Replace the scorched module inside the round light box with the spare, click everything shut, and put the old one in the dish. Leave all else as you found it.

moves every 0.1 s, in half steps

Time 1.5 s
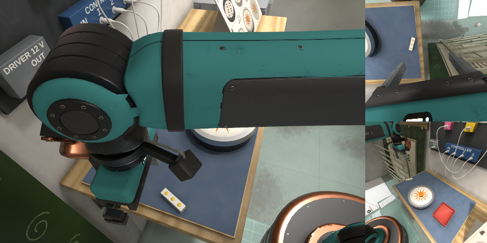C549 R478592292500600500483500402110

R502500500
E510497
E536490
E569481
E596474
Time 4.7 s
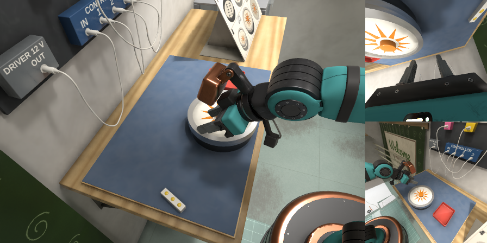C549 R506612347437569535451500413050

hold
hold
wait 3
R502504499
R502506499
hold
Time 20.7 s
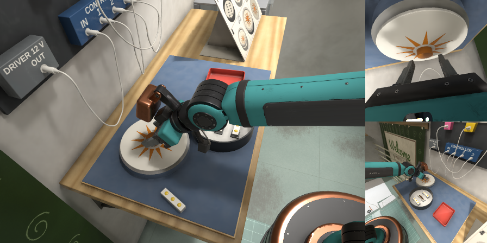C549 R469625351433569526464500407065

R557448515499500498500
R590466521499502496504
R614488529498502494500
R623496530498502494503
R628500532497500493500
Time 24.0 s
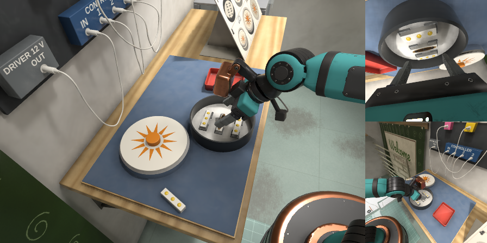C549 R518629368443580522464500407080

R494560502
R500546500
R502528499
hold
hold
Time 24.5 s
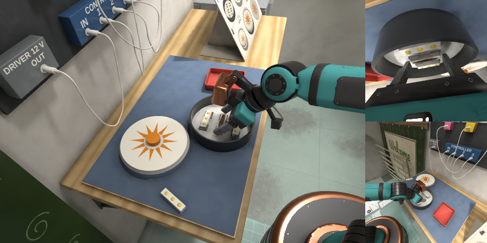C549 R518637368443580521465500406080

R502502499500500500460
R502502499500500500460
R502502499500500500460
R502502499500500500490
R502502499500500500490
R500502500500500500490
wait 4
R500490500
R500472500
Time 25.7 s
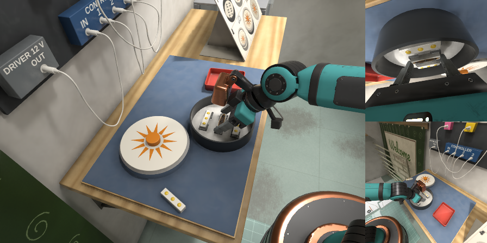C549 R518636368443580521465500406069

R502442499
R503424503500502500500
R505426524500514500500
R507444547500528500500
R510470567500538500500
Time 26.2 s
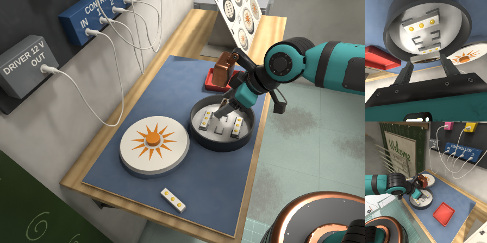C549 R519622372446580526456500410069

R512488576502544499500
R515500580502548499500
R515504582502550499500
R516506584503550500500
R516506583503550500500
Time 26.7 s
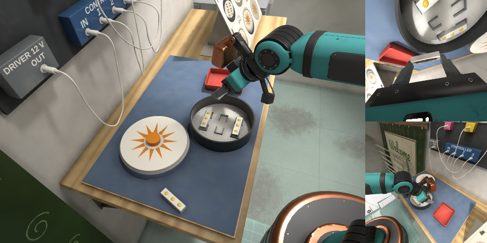C549 R522622389458580543429500430069

R518506583503550500500
R516506583500550500500
R517506582500550500500
R517508582501550498500
R518506580503550499500
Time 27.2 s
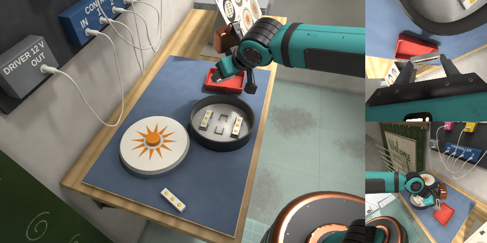C549 R525622406475580555409500459069

R518508578503550499500
R516506571502546501500
R514506559501538498500
R511504538500526500500
hold
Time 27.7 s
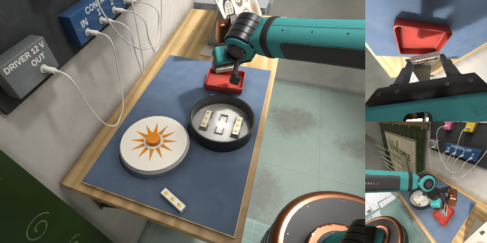C549 R527623419491580560401500485069

hold
R502500500
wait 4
R500498498
hold
hold
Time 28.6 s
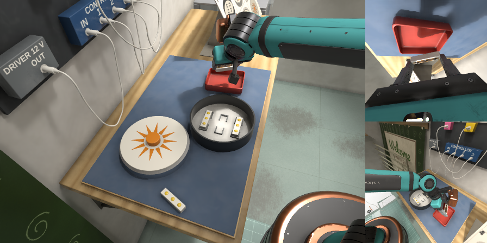C549 R527623419492580560401500487069

hold
R502516498500502500500
R502532498500506500500
R502556498500508500500
R502570498
R502568496500504498500
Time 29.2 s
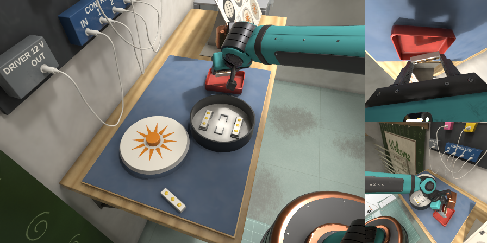C549 R527630419494580560400500490069

R502554498500502500514
R502532498500502500509
hold
hold
hold
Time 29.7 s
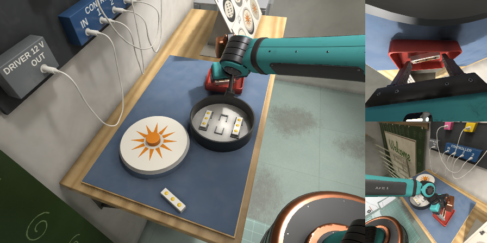C549 R527637419495580560400500491078

hold
R502488498
R502472498
R500446498
R499426494500496500500
R490424477500486500500
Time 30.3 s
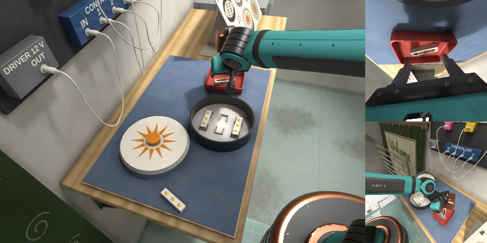C549 R527630418495580560400500491078

R482434458502474502500
R472458441502464502500
R466480428501456504500
R465496423501452504500
R466500422501452504500
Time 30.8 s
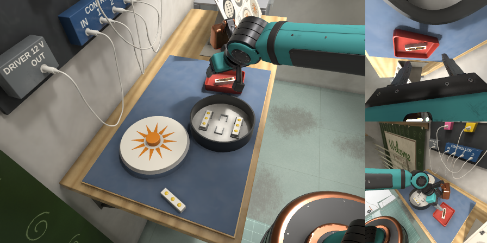C549 R522621407479579557406499467078

R464502422501452504500
R462502421500452504504
R464504421502452505500
R464504420501450505500
R464504419501450506497
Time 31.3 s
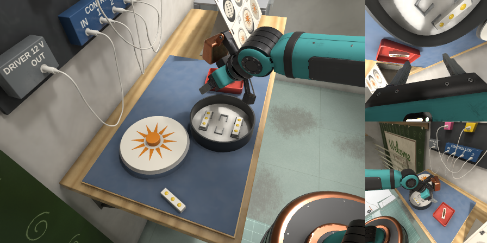C549 R514621391459578548422498437082

R466504418499450504500
R465504418499452504500
R465504418500452506500
R466504417501452504500
R467504418501450504500
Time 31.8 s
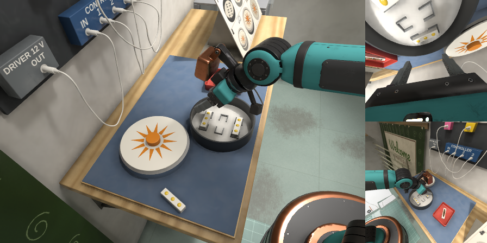C549 R506622374443576531449496414079

R468504416500450504500
R466504416500450504500
R467504416500450504500
R467504416499450504500
R470504417499452504500
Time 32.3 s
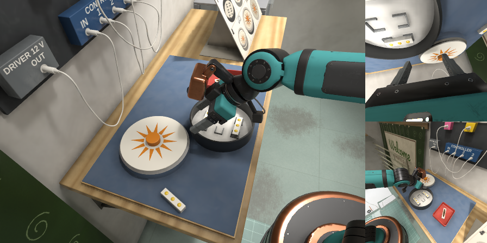C549 R500622357434575510481497402079

R470504416499452504500
R470504415498452504500
R472504415500450504500
R471504416500450504500
R473504417500450504504
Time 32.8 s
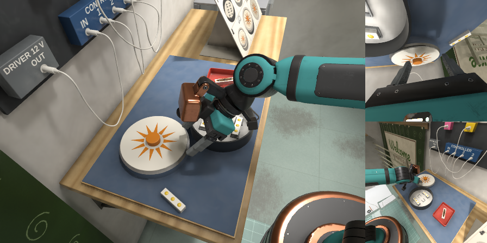C549 R493622340433573487516497401079

R473504417499450504500
R474504416499450504497
R473506416499450504500
R474506417499452504500
R475506417500452504500
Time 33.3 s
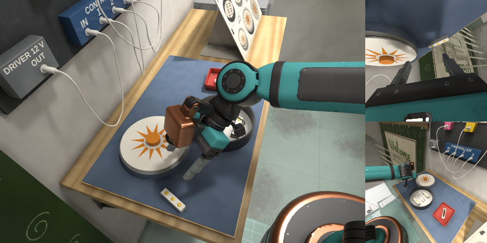C549 R488622323439571465549499413080

R477504418501452503500
R479504426501456503500
R483504440499464502500
R488504461499476502500
hold
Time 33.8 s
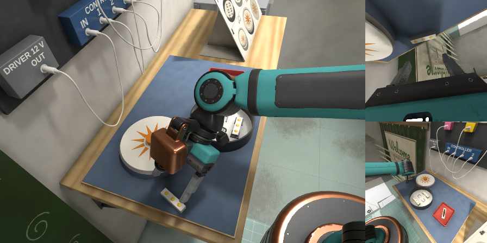C549 R483623309450571450571500430080

hold
hold
hold
R501512499
R501526499
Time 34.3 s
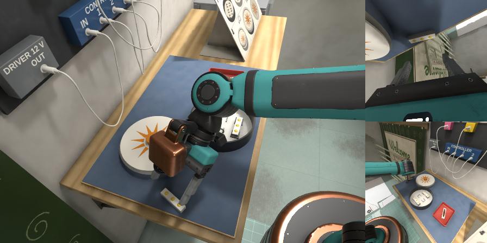C549 R483624308451570449573500431080

R501546499
R503560500500498500500
R503560500
R503554500
R503542500500500500500
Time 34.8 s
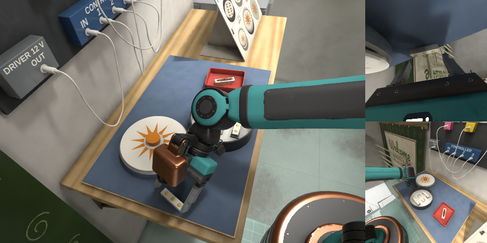C549 R483635308452570448573500432080

R503534500
R501520499
hold
hold
R503502500500500500460
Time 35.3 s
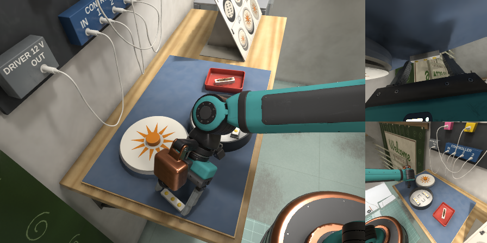C549 R483638308451570448573500432080

R503502500500500500460
R503502500500500500460
R501502499500500500490
R501502499500500500490
R501502499500500500490
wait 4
R501486499
R501464499
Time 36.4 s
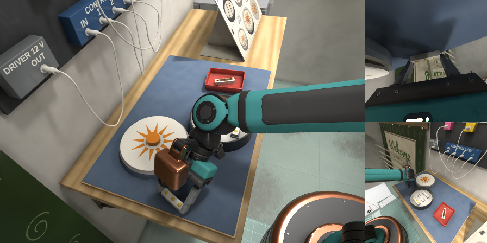C549 R483637308451570448573500432069

R501430501
R505408506500504500500
R515414525500514500500
R527438546500526500500
R538468567500538500500
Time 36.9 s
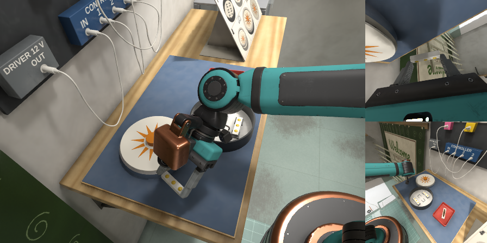C549 R485622312447570452567500425069

R545486578500544500500
R548498582502548501500
R548502583502550501500
R549504583502550501500
R549506586502550501500
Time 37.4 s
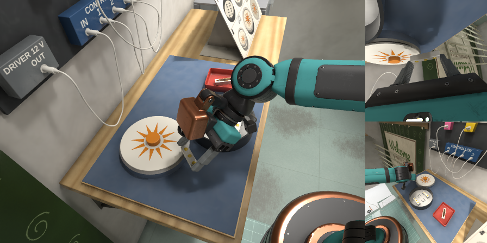C549 R495621329434570472538499408069

R551506587502550501500
R553506588501550498500
R552506586501550498500
R553506587502550498500
R552506586502550500500
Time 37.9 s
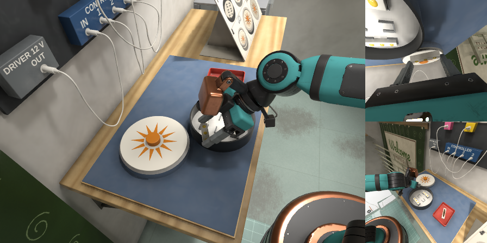C549 R505621347429570497504499400069

R554504586502550500500
R554506586502550500500
R554506585502548500500
R548506574502542500500
R539504561502534500500
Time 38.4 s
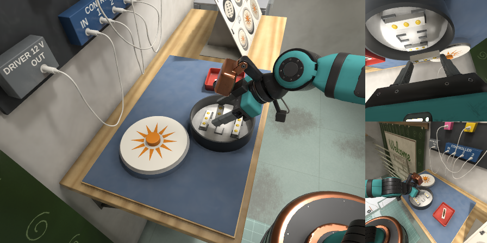C549 R516622364431570520472499404069

R525504539502522499500
hold
hold
hold
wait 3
R501506502
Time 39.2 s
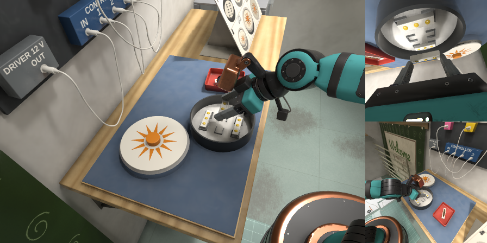C549 R518622368433570525465500406069

hold
hold
hold
hold
R502520499
R500538500
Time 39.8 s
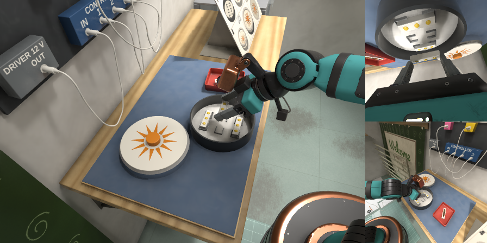C549 R518623368433570525465500406069

R500558500
R500566500
R502560499
R502546499
R502532499
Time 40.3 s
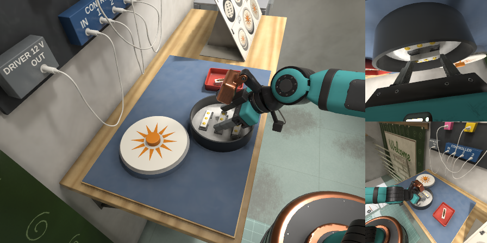C549 R518634368433570525465500406069

R502526499
hold
hold
R500508500499500498500
R500506500499500498514
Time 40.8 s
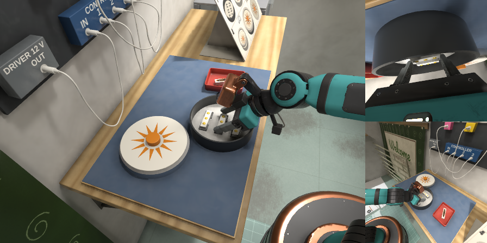C549 R518636368433570525465500406069

R500506500499500498509
hold
hold
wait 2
R502484499
R500464500
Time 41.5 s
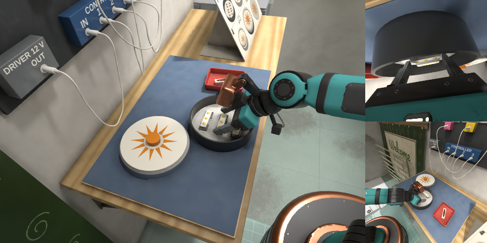C549 R518636368434571525465500406078

R495432498
R483414494501500502497
R448424481
R413448467501500502497
R384474458
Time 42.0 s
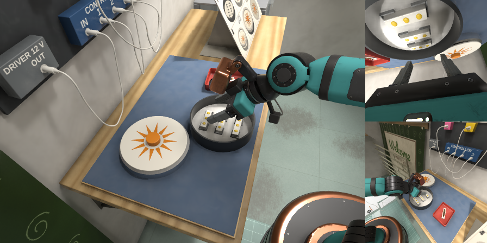C549 R511622366433570525465500406072

R371486453501500502497
R366492452
R366494451
R368496452500500504500
R375496454500500504496
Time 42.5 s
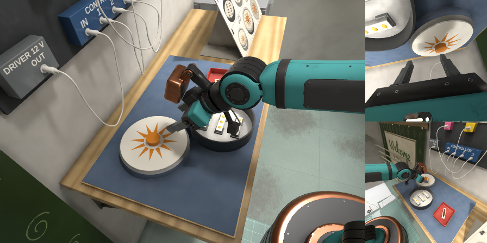C549 R484619356433570526464501407069

R398496462
R425498471
R457500482
hold
hold
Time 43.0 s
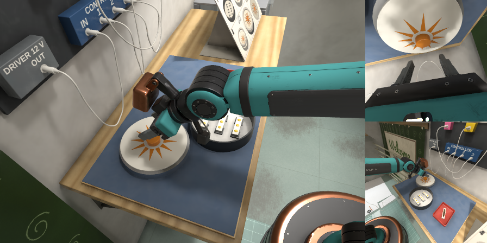C549 R468618351433569526464500407065

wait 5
R504498499
hold
hold
hold
hold
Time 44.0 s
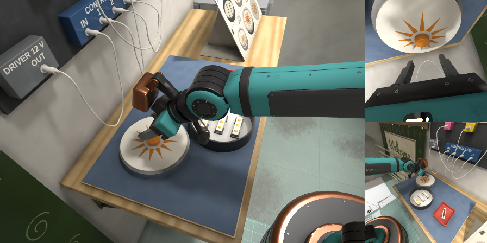C549 R468618350432569526464500407065

R502516499500500500503
R502534499500500500493
R502552499
R502558499
R502554499
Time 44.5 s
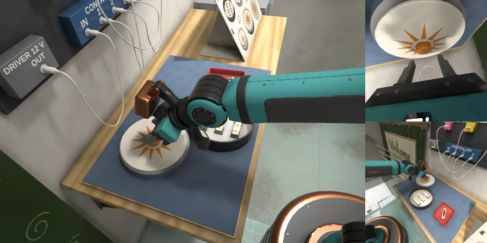C549 R468625350432569526464500407058

R502544499
R502528499
hold
hold
R502500499500500500460
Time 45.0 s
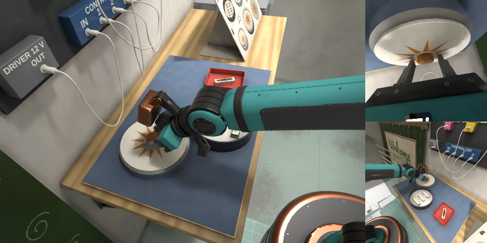C549 R468631350432569526464500407058

R502500499500500500460
R500500500500500500460
R501500502500500500490
R503500501500500500490
R502500499501500502490
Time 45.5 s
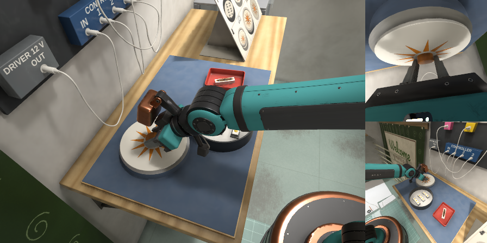C549 R468631351432569526464500407039

R502500499
hold
R502500499500500500500
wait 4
R502484499
R504468500
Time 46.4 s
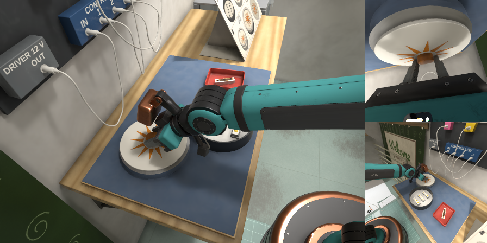C549 R468629351432569526464500407039

R517448504500502500500
R537440512500506500500
R569452523501512502500
R599472534500516500500
R622492543500518500500
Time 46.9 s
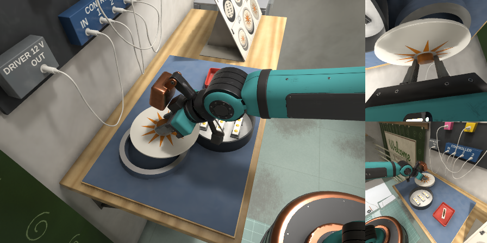C549 R480620355434569530458499409039

R630500545502520499500
R632504546502522499500
R633504545502522499500
R630504545500520500500
R622504542500520500500
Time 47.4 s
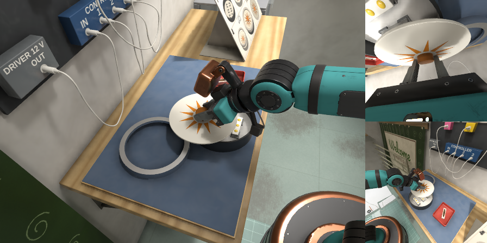C549 R507620364438568539446499416039

R599504535500516500500
R573504524502512499500
R544504514
R522504506502504499500
hold
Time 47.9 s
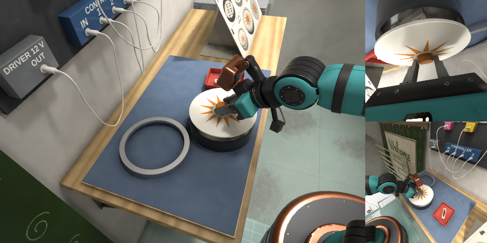C549 R518621368441568544440500420039

hold
hold
R500502500
hold
hold
R498504501
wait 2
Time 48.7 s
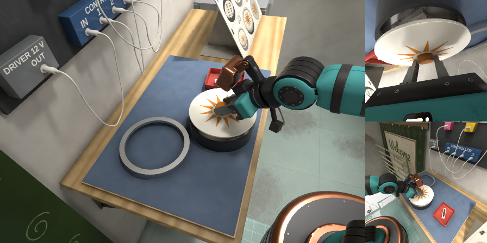C549 R518621368442568544440500420039

hold
hold
R502510499
R502518499
R502524499
R502524499
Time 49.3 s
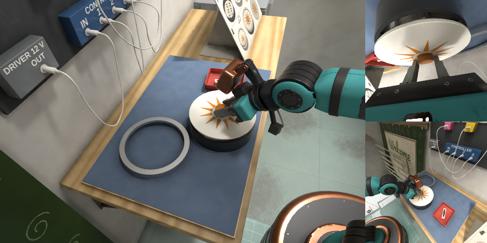C549 R518624368442568544440500420039

R502522499
R502520499499500498515
R502516499499500498514
hold
hold
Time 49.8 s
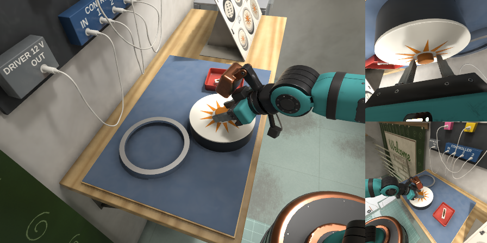C549 R518627368442569543440500420053

R501504502
hold
hold
hold
R502486499
R498468497
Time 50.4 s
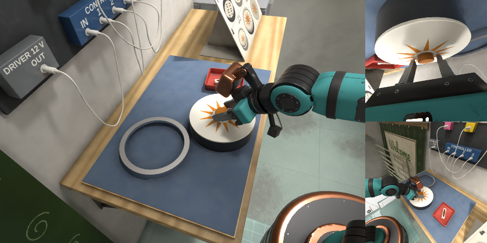C549 R518625368442569543440500420053

R482452486501496502500
R461452471500492500500
R432468451500488500500
R408490433500482500503
R392506422498480501500
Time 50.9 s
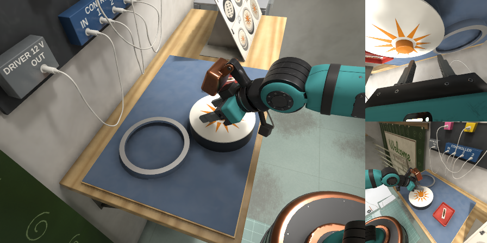C549 R507618360439569539446501416056

R383512417498478501496
R382512415498478501500
R381514414500476500500
R383514413499476503500
R383516413499476503500
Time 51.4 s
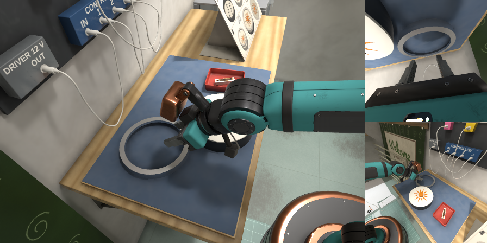C549 R482620343434569529460500408052

R387514415499478503500
R393514421500478500503
R413510435500482500500
R437510452498486501500
R464506472499492503496
